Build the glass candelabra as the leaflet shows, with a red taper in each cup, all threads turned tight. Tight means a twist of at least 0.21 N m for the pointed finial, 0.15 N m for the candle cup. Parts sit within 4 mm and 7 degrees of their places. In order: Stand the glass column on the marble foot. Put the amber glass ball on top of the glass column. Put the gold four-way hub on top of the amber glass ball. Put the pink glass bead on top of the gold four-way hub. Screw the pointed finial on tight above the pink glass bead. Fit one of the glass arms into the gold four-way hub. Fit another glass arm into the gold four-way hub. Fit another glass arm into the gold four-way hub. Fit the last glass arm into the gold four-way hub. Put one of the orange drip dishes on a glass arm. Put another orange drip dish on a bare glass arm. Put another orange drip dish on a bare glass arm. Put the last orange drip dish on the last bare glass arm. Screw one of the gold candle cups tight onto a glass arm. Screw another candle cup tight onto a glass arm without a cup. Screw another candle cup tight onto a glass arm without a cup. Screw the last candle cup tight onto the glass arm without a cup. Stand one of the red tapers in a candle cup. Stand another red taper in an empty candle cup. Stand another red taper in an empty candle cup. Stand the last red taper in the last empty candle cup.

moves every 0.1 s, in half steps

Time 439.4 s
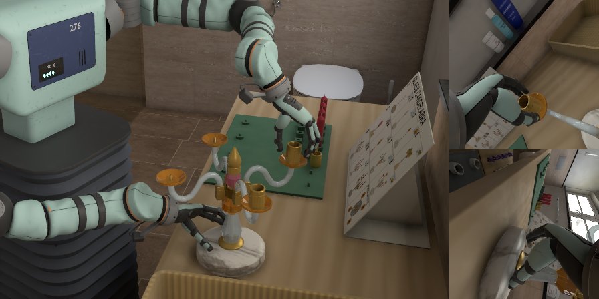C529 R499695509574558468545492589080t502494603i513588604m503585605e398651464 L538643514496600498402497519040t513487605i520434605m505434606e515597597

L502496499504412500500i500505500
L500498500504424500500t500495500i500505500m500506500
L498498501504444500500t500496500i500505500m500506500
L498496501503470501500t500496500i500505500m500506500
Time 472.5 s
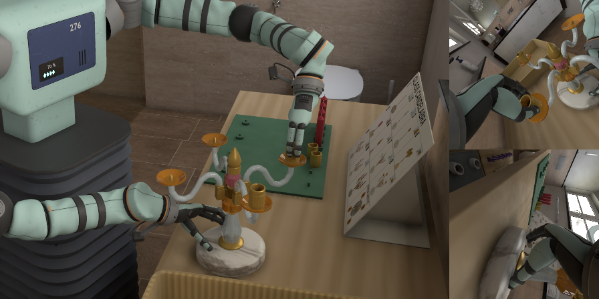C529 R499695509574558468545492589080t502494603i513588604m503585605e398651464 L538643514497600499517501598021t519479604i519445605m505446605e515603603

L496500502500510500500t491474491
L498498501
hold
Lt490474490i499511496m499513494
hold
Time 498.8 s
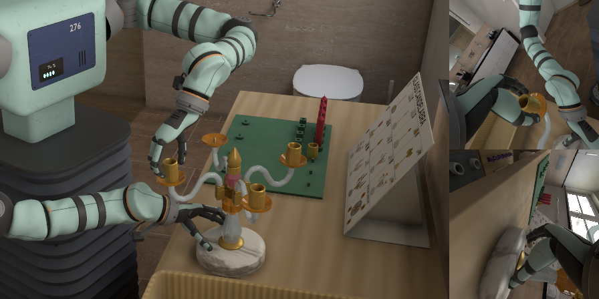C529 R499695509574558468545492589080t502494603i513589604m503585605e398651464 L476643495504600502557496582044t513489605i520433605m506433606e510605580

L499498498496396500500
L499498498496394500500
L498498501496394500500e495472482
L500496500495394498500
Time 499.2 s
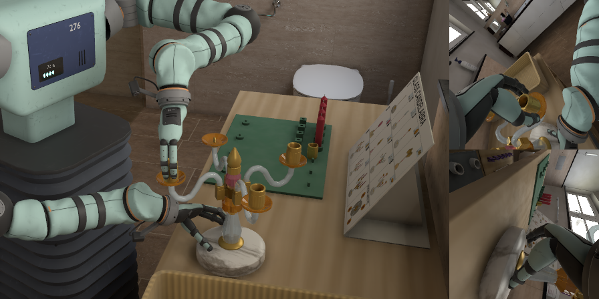C529 R499695509574558468545492589080t502494603i513589604m503585605e398651464 L476643495502600501481499598044t513489605i520433605m506433606e511598581

L501496497496394497500t500496500i500503500m500503500
L501498497498394496500t500494500i500505500m500505500
L502498499498398496500t500494500i500505500m500505500
L502496499498414496500t500495500i500505500m500506500
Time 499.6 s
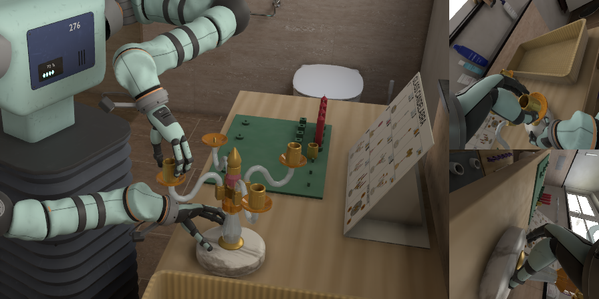C529 R499695509574558468545492589080t502494603i513589604m503585605e398651464 L476643494502600500418501557034t513484605i520438605m506438606e504588567

L500496500498436496500t500496500i500505500m500506500
L501496502501466497500t500496500i500505500m500506500
Lt500496500i500505500m500506500
Lt500498500i500505500m500501500
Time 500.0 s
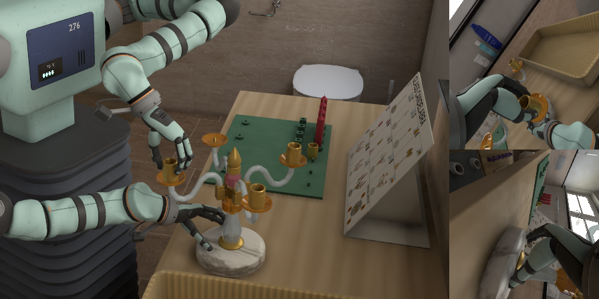C529 R499695509574558468545492589080t502494603i513589604m503585605e398651464 L476642494503600501407502538026t513481605i520443605m506443606e498582560

Li500501500m500502499
Lt500492498i499502499m500504498
L501498502500504500500t501485496i499505498m499508497
L501498502500520500500t501480495i499508498m499509497
L501498502500538500500t501482495
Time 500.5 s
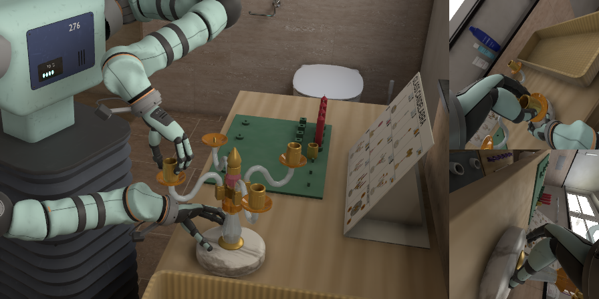C529 R499695509574558468545492589080t502495603i513589604m503585605e398651464 L476642494503600501410502544023t513479604i520443605m505444605e500583561

L499498503501556502500i499509498m500510497
L499498503503572501500
L501498502503578501500m500510496
L501498502501580502500
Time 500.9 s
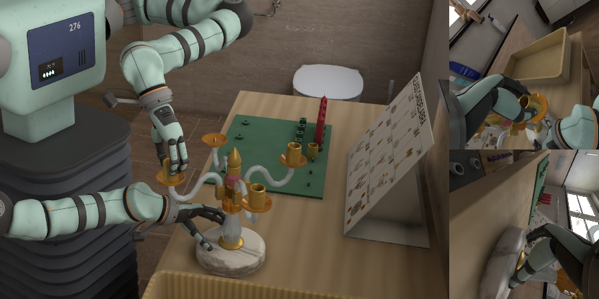C529 R499695509574558468545492589080t502494603i513589604m503585605e398651464 L476642494503600501442501582022t514479604i520444605m505444606e507592572

L499500503501580502500
L499498503501580502500
L500498500501578502500
L500498500503578501500
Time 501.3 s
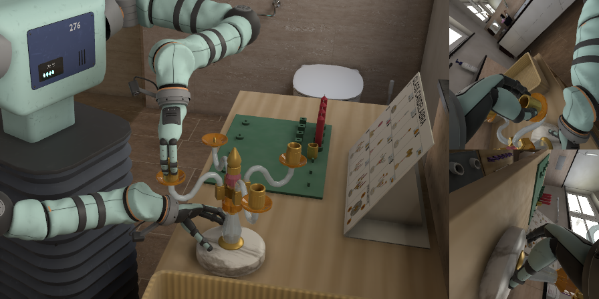C529 R499695509574558468545492589080t502494603i513589604m503585605e398651464 L476642495503600501499499600022t514479604i520444605m505444605e511599582

L501498502504580503500e501526511
L501498502502580504500
L500498500501578502500t499483495
L500498500503578501500
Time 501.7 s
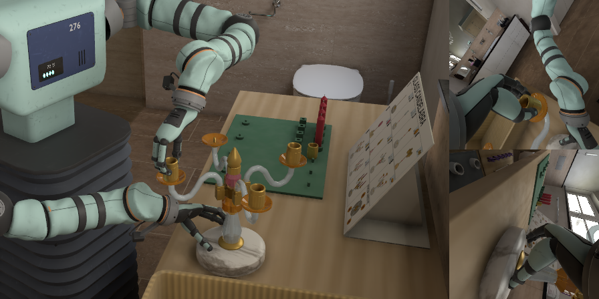C529 R499695509574558468545492589080t502494603i513589604m503585605e398651464 L476642495503600500556498583022t514479604i520444605m505444605e510604582

L499500503503580501500
L499498503503580501500
L500498500503580501500
L500498500503576501500
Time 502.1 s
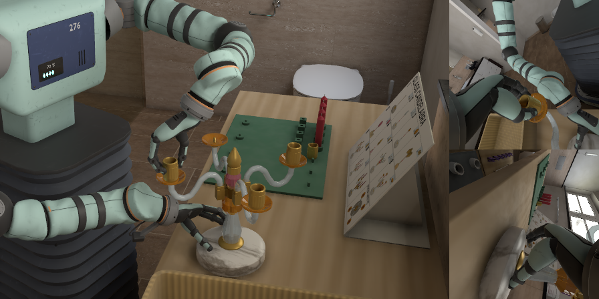C529 R499695509574558468545492589080t502494603i513589604m503585605e398651464 L476642495502600500593498536022t514479604i520444605m505444605e506606572

L500498500502564499500t498483495
L501498502504548498500t498487497i499506499m500507498
L501498502504526498500t499496499i500502499m500502499
L501498502501510497500t501501500i500499500m500499500
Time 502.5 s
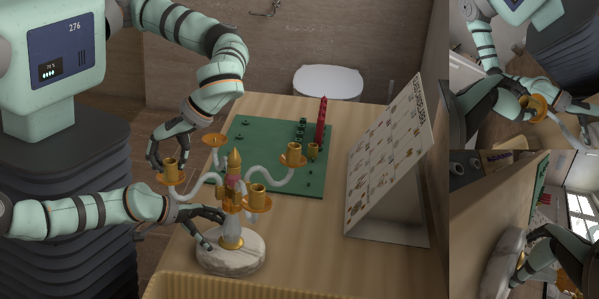C529 R499695509574558468545492589080t502494603i513589604m503585605e398651464 L476642495502600501600498500023t513479605i520444605m505444606e501603563

Lt501501500i500499500
L501498502500500500500t501502500i500498500m500499500
Lt500502500i500498500m500498500
Lt500505500i500494500m500494500
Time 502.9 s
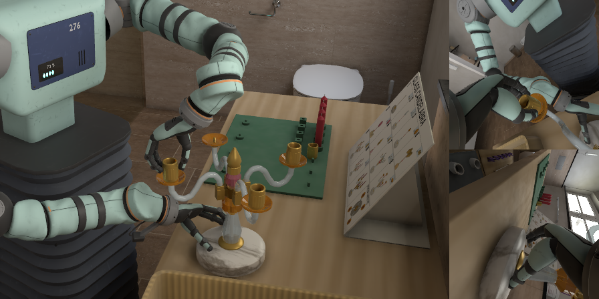C529 R499695509574558468545492589080t502494603i513589604m503585605e398651464 L476642495503600501600497499029t514482605i521441605m505441606e500603563

Lt499508500i499491500m500489499
Lt499506500m501492500
Lm501496500
Li500499500
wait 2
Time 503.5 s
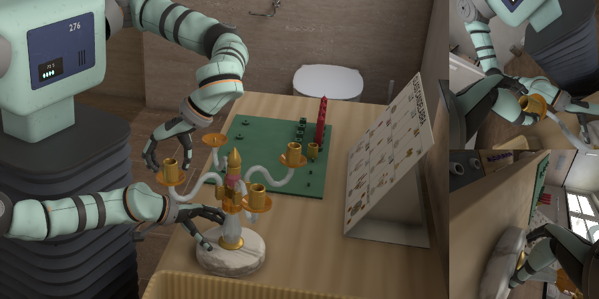C529 R499695509574558468545492589080t502494603i513589604m503585605e398651464 L476642495503600501600497499044t513489605i520433605m505432606e500603563

L498498501500486500500
L498498501498468501500
L501498502497438499500
L501498502497408499500
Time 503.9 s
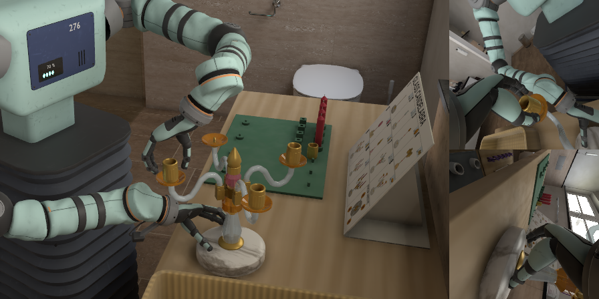C529 R499695509574558468545492589080t502494603i513589604m503585605e398651464 L476642495503600501597496525044t513489605i520433605m506432606e504605569

L501498502496396500500
L501498502496396500500
L500498500496394500500
L497498499496394500500e514470527
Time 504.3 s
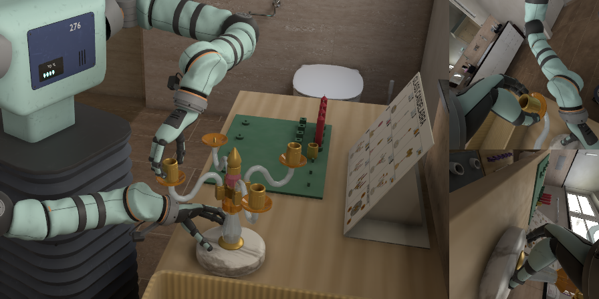C529 R499695509574558468545492589080t502494603i513589604m503585605e398651464 L476643495504600501549497587044t513489605i520433605m506432606e511602582

L497498499496396500500
L500498500496396500500
L500498500496394500500
L501496497497394499500t500497500i500503500m500503500
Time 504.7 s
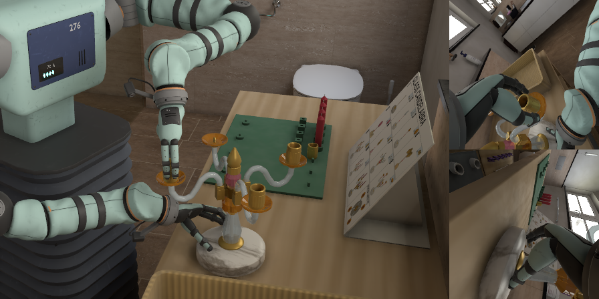C529 R499695509574558468545492589080t502494603i513589604m503585605e398651464 L476643495502600501472499596044t513489605i520433605m506432606e510595579

L501496497496394497500t500495500i500505500m500505500
L502496499498396496500i500505500m500505500
L502496499498412496500t499495500i500505500m500506500
L502496499500436496500t499496500i500505500m500506500
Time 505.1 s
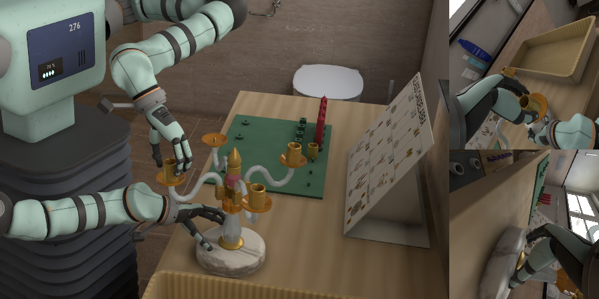C529 R499695509574558468545492589080t502494603i513589604m503585605e398651464 L476643494501600500414501551033t513484605i520438605m506438606e501583564

L503496501501466497500t500496500i500506500m500506500
Lt500495500i500506500m500506500
Lt500495500i500506500m500501500
Lt500497499i500502499m500502499
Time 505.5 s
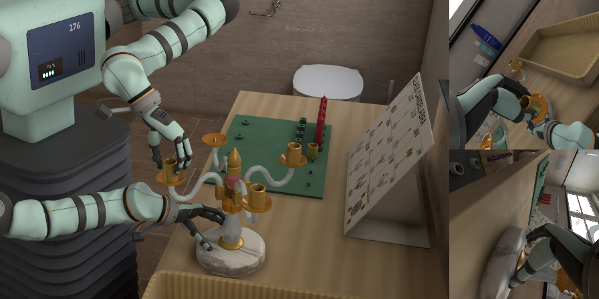C529 R499695509574558468545492589080t502494603i513589604m503585605e398651464 L476642494502600500408502538025t513481605i520444606m506443606e498580560

Lt501490498i499504499m500505498
L501500502500504500500t501484496i499507498m499508497
L501498502500520500500t501487497i499506499m499507498
L501498502500538500500t501486496i499507498m499508497
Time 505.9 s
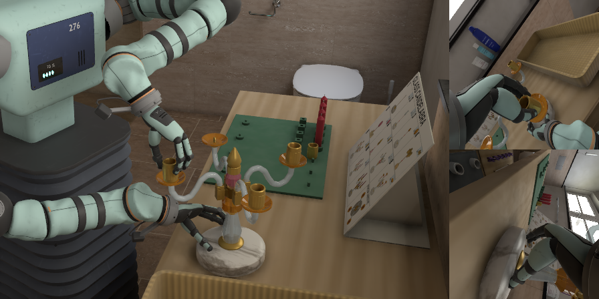C529 R499695509574558468545492589080t502495603i513589604m503585605e398651464 L476642494503600500410502544023t513480605i520444605m505444605e499581561

L499500503503558501500
L499500503503572501500t500485496i499507498
L501498502501578502500t500484496i499508498m500509497
L501498502501580502500t500482495i499509498m500510497
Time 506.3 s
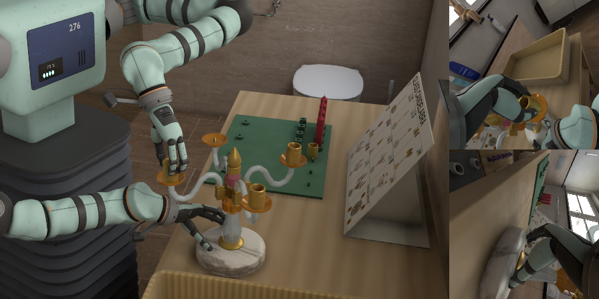C529 R499695509574558468545492589080t502494603i513589604m503585605e398651464 L476642494502600501443500582022t514479604i520445605m504444605e507591572

L501498502500580500500
L499498503500580500500
L501500502503578501500
L501500502503578501500
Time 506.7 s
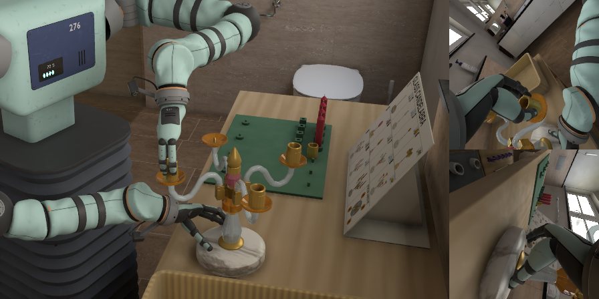C529 R499695509574558468545492589080t502494603i513589604m503585605e398651464 L476642495503600501500499600022t514480604i521446606m504444606e511597582

L501498502501580502500e502528513
L503498501502580504500
L503500501504580503500
L501498502503580501500
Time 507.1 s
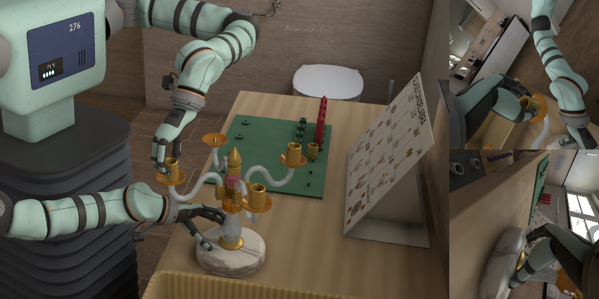C529 R499695509574558468545492589080t502494603i513589604m503585605e398651464 L476642495503600501556498582022t514479604i521446606m504444606e511602582

L501500502503580501500
L501500502503580501500
L501498502503580501500t499482495i498508497m501510496
L501498502503576501500
